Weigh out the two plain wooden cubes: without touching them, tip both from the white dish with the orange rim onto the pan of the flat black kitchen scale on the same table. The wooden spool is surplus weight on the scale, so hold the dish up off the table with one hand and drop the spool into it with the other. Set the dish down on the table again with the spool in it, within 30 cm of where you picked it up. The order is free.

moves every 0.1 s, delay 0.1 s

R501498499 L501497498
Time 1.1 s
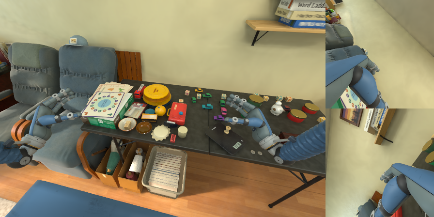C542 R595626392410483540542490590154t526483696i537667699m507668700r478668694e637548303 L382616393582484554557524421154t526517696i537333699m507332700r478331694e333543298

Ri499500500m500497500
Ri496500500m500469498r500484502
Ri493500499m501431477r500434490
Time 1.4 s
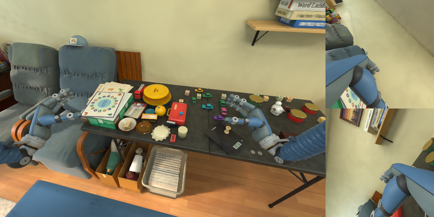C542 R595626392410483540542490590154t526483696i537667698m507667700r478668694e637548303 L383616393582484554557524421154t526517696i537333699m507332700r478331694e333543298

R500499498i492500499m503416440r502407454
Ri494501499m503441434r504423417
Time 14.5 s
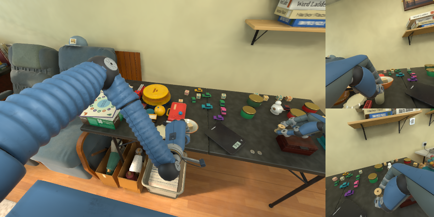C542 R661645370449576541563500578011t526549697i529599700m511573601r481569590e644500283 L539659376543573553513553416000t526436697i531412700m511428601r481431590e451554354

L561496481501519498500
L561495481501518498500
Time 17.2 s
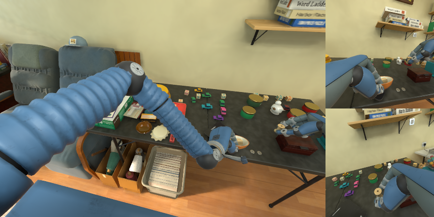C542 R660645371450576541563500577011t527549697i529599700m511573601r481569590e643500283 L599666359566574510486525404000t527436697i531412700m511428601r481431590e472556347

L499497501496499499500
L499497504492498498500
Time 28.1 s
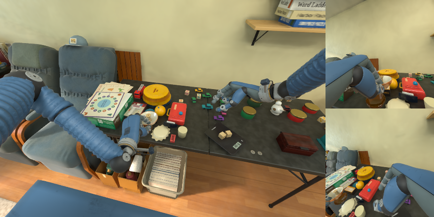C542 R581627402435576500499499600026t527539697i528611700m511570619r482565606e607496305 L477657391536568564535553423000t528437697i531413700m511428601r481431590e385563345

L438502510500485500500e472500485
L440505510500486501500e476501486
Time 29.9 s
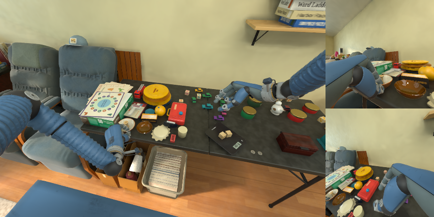C542 R583627402435576500500500600026t527539697i528611700m511570619r482565606e608495305 L442684401517569570554553435000t527437697i531413700m511428601r481431590e380577339

Lt502493498i501507498
Lt500501500i500499500
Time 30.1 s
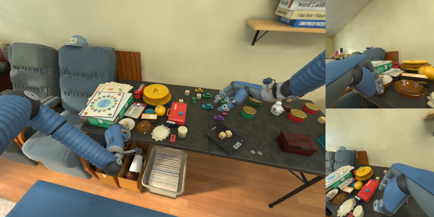C542 R583627402435576500500500600026t527539697i528611700m511570619r482565606e608495305 L442684401517569570554552434000t527437697i531413700m511428601r481431590e380577339

Lt500502500i500498500
Lt501503500i500497500
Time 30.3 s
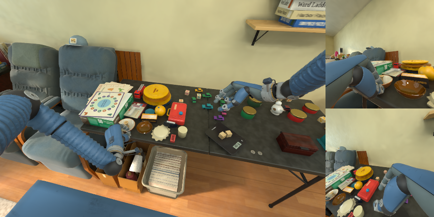C542 R583627402435576500500500600026t527539697i528611700m511570619r482565606e608495305 L442684401517569570554552434000t527437698i531412700m511428601r481431590e380577339

Lt501503500i500497500
Lt500508500i499492500m500502507r500502506
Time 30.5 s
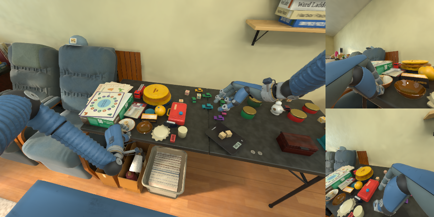C542 R583627402435576500500500600026t527539697i528611700m511570619r482565606e608495305 L442684401517569570554552434000t527439698i531411700m511428601r481431590e380577339

Li498493500m500501507r500502508
Lm500501512r500502508
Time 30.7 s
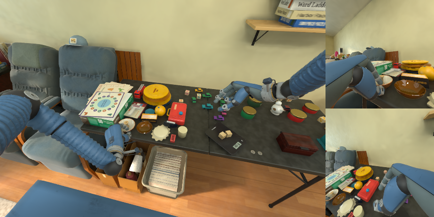C542 R583627402435576500500500600026t527539697i528611700m511570619r482565606e608495305 L442684401517569570554552435000t527442698i531408700m511429603r481432591e380577339

Lt499503501i499498500m500500507r500501509
Lt499503501m500499506r500502508
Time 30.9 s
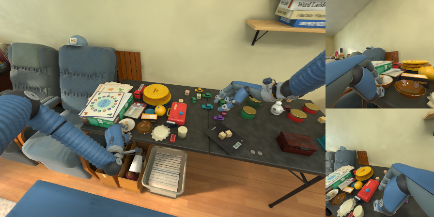C542 R583627402435576500500500600026t527539697i528611700m511570619r482565606e608495305 L442684401517569570554553435004t527446697i529403700m511430609r481434598e380577339

L501494497t499504501m500500504r500501506e499501499
L502489494m500500504
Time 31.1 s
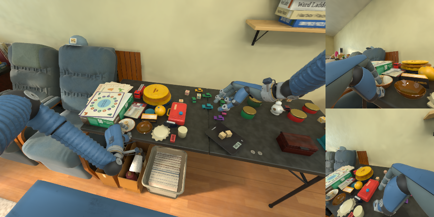C542 R583627402435576500500500600026t527539697i528611700m511570619r482565606e608495305 L442684401517569570554553435004t527446698i529402700m511430614r481435604e380577339

L504479489m500500503
L506470485t499500500m500500503
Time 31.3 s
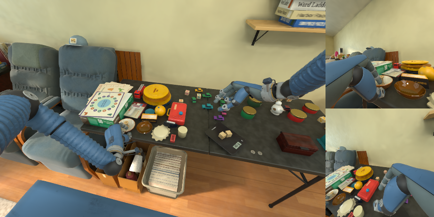C542 R583627402435576500500500600026t527539697i528611700m511570619r482565606e608495305 L442683400517569570554552434007t526449698i529402700m511430617r481435606e379577338

L508461480t500499500
L511455474
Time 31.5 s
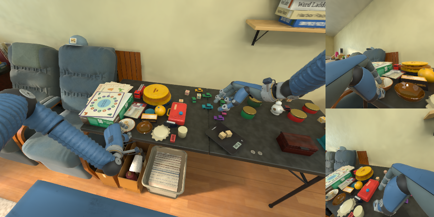C542 R583627402435576500500500600026t527539697i528611700m511570619r482565606e608495305 L443679398517569570554552434008t526449698i529402700m511430618r481435606e377574338

L512449470e491482499
L513447468
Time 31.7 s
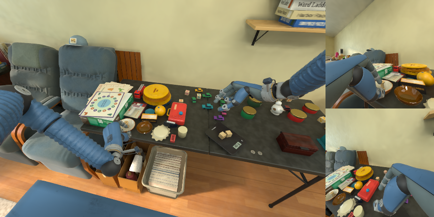C542 R583627402435576500500500600026t527539697i528611700m511570619r482565606e608495305 L444672394517570570554552434007t526449698i529402700m511430620r481435606e376571338

L511452471
L510460477
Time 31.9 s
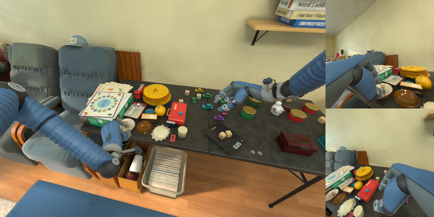C542 R583627402435576500500500600026t527539697i528611700m511570619r482565606e608495305 L446663389517570569554552434007t526449698i529402700m511430620r481435606e374568338

L506475485
L504487492
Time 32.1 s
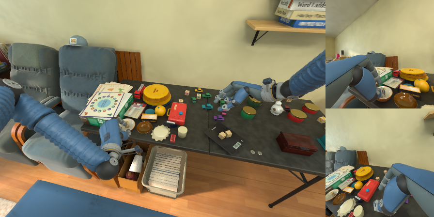C542 R583627402435576500500500600026t527539697i528611700m511570619r482565606e608495305 L448656384517570569554552434007t526449698i529402700m511430620r481435606e373565338

hold
hold
